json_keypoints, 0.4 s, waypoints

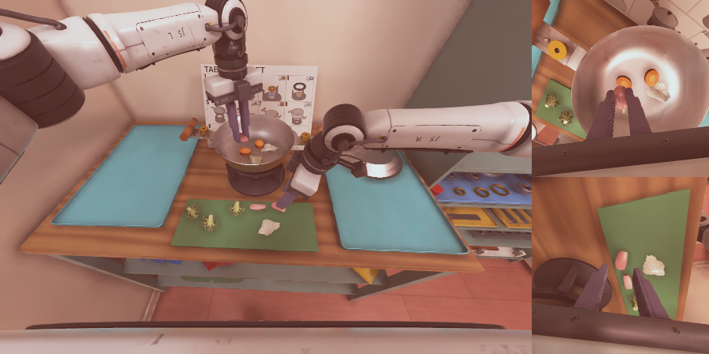R 424 -53 75, 12 28 -95, -93 38 0, 43. L 573 72 173, -1 0 -100, 61 -79 -1, 19. Base. Head 0 50. Camera 147 -1 494, 64 0 -77, 0 -100 0
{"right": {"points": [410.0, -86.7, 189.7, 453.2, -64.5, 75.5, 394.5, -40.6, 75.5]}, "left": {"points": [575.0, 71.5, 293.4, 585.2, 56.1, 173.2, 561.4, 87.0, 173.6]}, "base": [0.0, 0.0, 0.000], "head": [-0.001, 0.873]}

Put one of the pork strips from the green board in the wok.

{"right": {"points": [409.3, -86.4, 190.7, 452.5, -64.1, 76.5, 393.7, -40.3, 76.5]}, "left": {"points": [583.9, 67.7, 243.4, 589.6, 59.5, 123.4, 577.1, 75.6, 123.4]}}
